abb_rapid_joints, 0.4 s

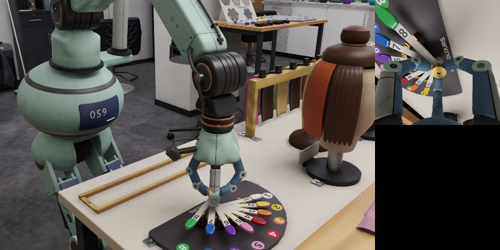R joints 11 57 66 3 50 -137, 605 -122 39, 0 1 -100, -57 82 0, 22, tips 0 -21 133, 19 9 134, -13 8 132. Torso joints 274. Base. Camera 995 -645 448, -62 70 -36, 75 67 1
MoveAbsJ [11.1,56.8,65.8,2.6,49.6,-137.4], vmax, fine, tool0;
g_MoveTo 22.2;
Set_thumb [0.0,-21.1,133.2];
Set_index [19.3,8.7,133.9];
Set_middle [-12.9,7.8,131.5];
Set_torso [273.8];
Set_base [0.0,0.0,0.0];

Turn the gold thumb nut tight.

MoveAbsJ [11.3,56.6,66.3,2.4,49.5,-87.4], vmax, fine, tool0;
g_MoveTo 2.5;
Set_thumb [0.0,-13.7,128.5];
Set_index [5.8,3.2,125.9];
Set_middle [-6.4,3.5,126.7];
Set_base [0.0,-0.1,0.0];
